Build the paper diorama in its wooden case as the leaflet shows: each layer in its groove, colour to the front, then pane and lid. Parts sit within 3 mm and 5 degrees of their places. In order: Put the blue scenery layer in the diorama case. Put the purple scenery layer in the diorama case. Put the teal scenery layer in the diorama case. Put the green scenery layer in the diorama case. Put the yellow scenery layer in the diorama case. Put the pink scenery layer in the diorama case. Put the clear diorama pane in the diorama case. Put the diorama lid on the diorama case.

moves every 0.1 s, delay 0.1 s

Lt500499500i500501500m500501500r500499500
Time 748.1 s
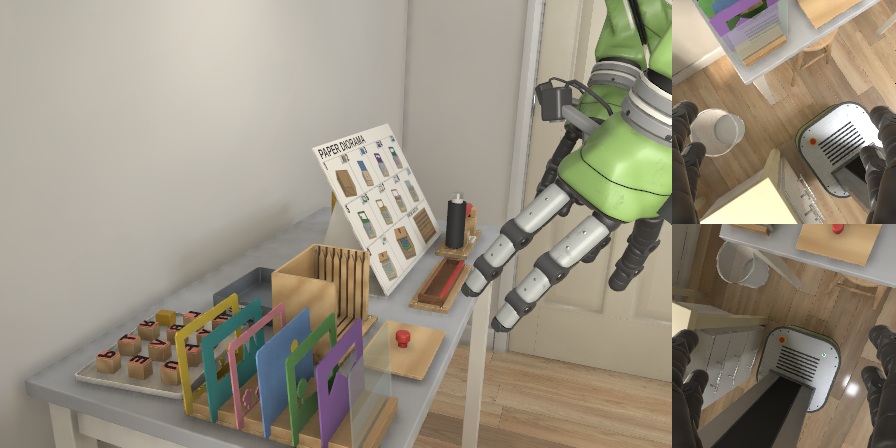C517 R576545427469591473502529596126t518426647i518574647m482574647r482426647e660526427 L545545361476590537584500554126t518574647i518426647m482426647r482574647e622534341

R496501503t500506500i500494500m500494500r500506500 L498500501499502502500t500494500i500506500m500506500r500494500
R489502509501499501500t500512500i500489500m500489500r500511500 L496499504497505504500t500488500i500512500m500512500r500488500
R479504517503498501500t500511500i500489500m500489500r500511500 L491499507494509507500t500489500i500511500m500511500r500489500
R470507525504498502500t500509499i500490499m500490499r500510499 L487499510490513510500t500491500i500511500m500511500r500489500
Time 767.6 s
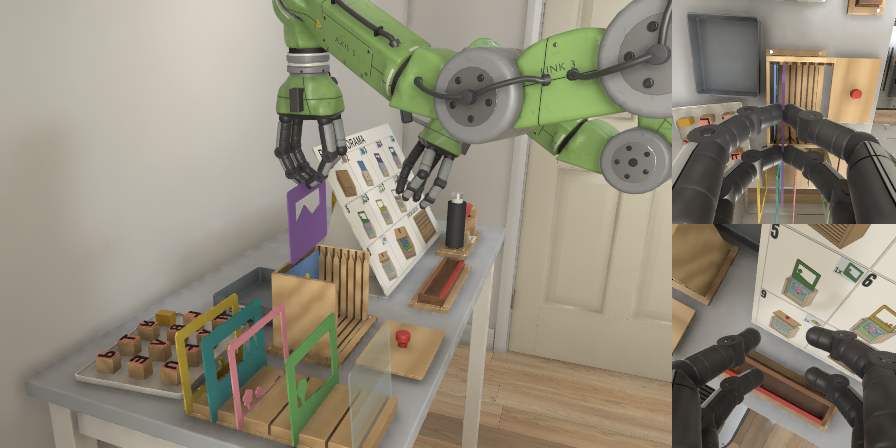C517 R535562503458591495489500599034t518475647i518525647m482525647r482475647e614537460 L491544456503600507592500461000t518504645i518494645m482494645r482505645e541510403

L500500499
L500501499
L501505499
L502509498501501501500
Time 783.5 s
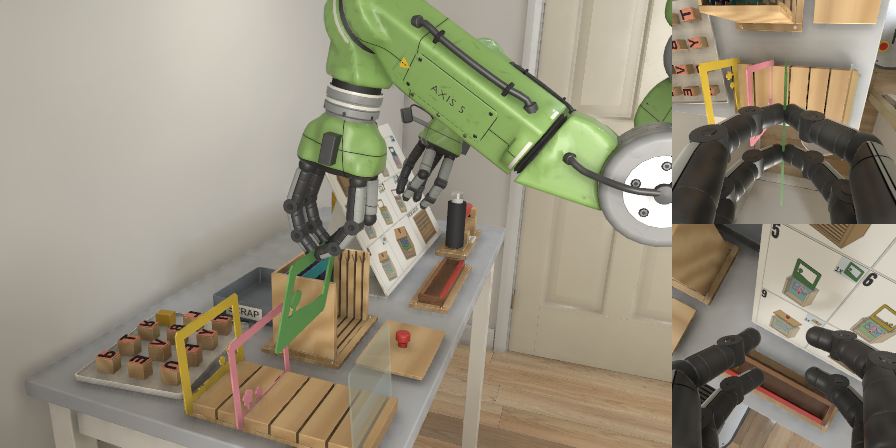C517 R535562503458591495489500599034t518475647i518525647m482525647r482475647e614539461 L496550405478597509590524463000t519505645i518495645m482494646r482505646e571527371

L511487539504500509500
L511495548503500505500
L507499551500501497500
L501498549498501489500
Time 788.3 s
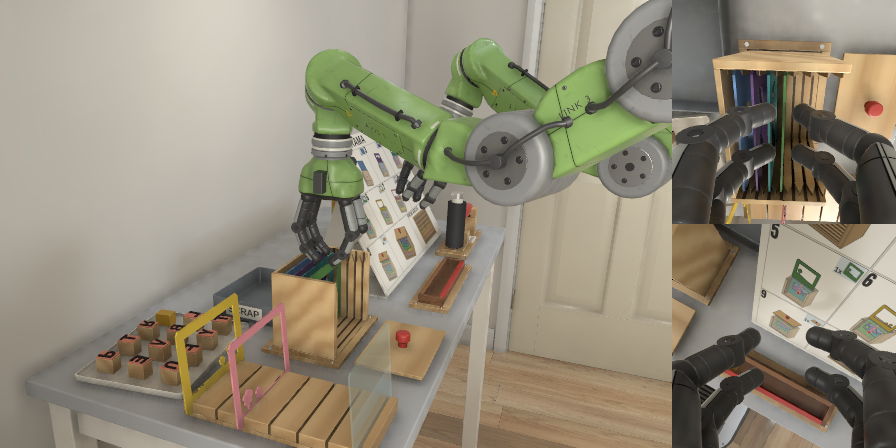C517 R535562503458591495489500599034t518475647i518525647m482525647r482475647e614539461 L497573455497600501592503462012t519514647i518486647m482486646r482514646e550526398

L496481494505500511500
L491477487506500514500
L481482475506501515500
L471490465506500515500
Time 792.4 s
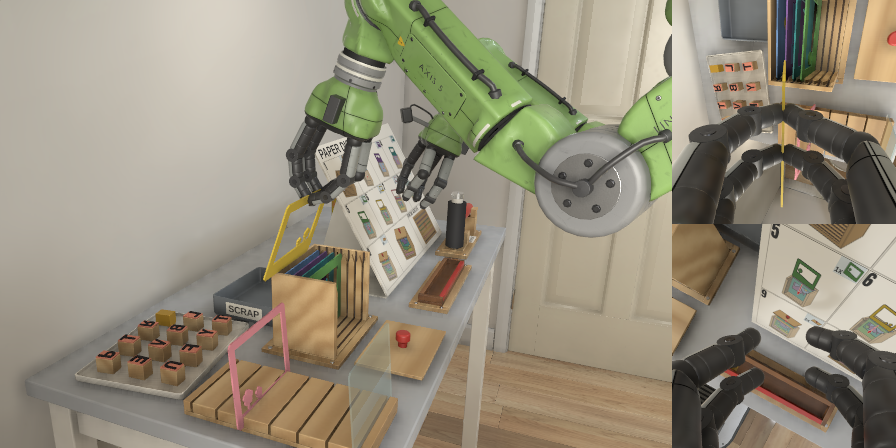C517 R535562503458591495489500599034t518475647i518525647m482525647r482475647e614539461 L495544435474596513588529463000t519504646i518494646m482494645r482505645e558524386

L511495537497501482500
L509497531497501484500
L505500520499501488500
L501504511500500492500
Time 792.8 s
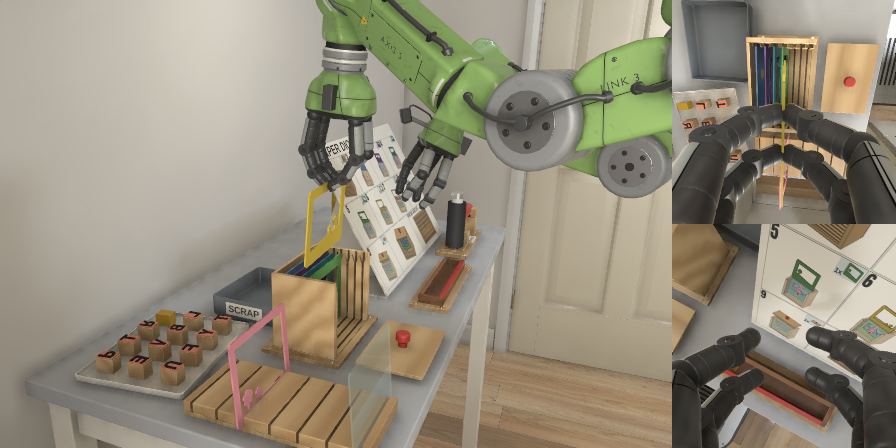C517 R535562503458591495489500599034t518475647i518525647m482525647r482475647e614539461 L499543450497600508592505461000t519504646i518494646m482494645r482505645e550513396

L499504504501500496500
hold
hold
L501499498
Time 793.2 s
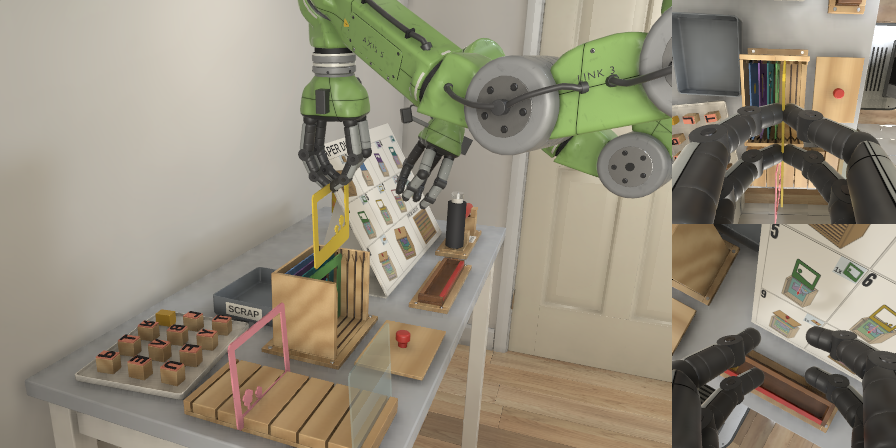C517 R535562503458591495489500599034t518475647i518525647m482525647r482475647e614539461 L499544452503600508592501461000t519504646i518494646m482494645r482505645e548512397

Re496507503 L501500499
L501505499
L501510499500501500500
L500509497e501505497
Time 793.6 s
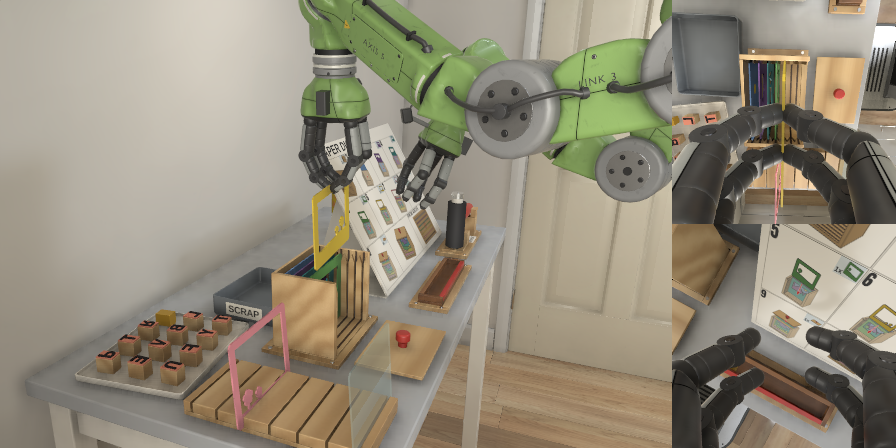C517 R535562503458590495489500599034t518475647i518525647m482525647r482475647e613541461 L499546452502600508592501461000t519504646i518494646m482494645r482505645e548515397

L500510496e501503496
L500509497i500545460m500543464r500457464e501503498
L501511500498500501500e502503501
L503517503496500502500e503504505
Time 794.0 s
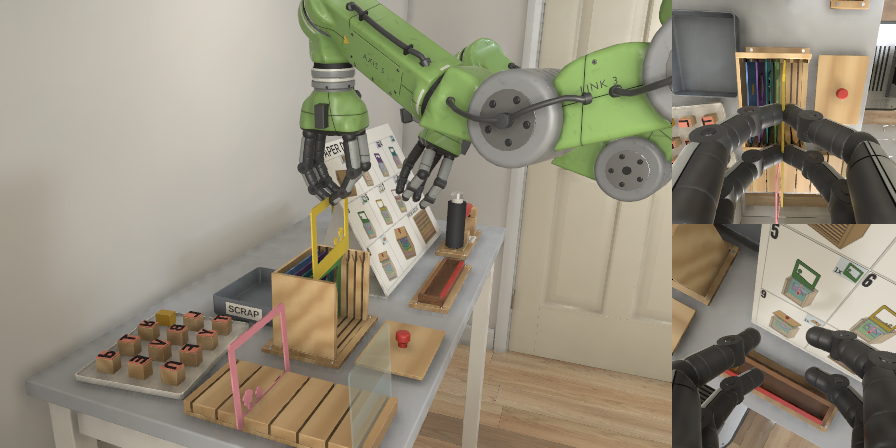C517 R535562503458591495489500599034t518475647i518525647m482525647r482475647e613540461 L499550452503600508592501460000t519504646i518494646m482494645r482505645e549516396

L504525506495500503500e504507506
L503535505495500502500
L502541502497500502500
L501540500
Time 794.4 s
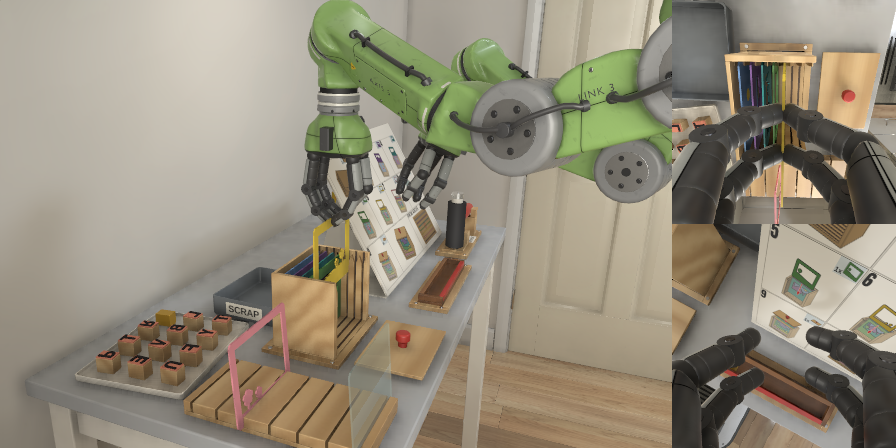C517 R535562503458591495489500599034t518475647i518525647m482525647r482475647e613541462 L500562454500600501592500460000t519504646i518494646m482494645r482505645e550521398

L501533499
L501519499
hold
hold
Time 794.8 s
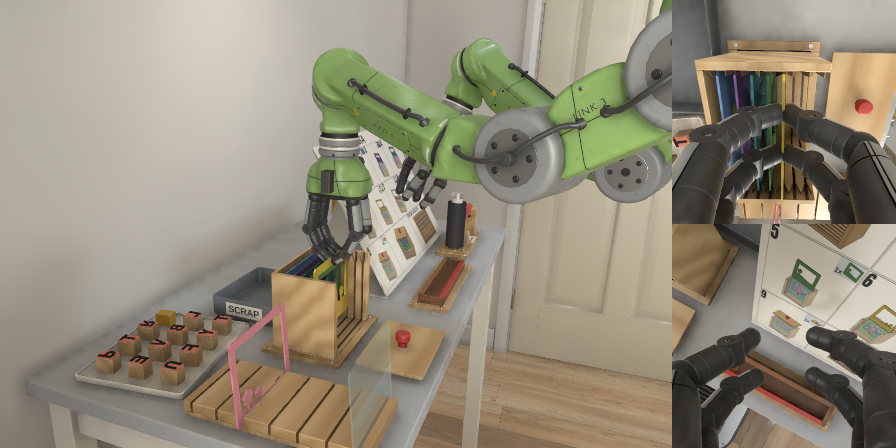C517 R535562503458591495489500599034t518475647i518525647m482525647r482475647e613541462 L500574454499600500592501460000t519504646i518494646m482494645r482505645e552525397

hold
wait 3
L501499498
hold
hold
